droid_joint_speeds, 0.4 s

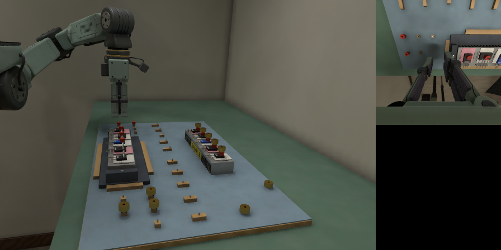R joints -60 103 63 135 61 99 -58, 515 -59 95, -1 0 -100, -37 -93 1, 24. Torso joints 571. Base. Camera 214 -783 292, 58 76 -29, 80 -60 5

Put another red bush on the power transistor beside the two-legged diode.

[-0.48, -0.11, 0.25, -0.05, 0.27, -0.05, 0.62, 0.80, 0.001, 0.000, 0.000, 0.000]
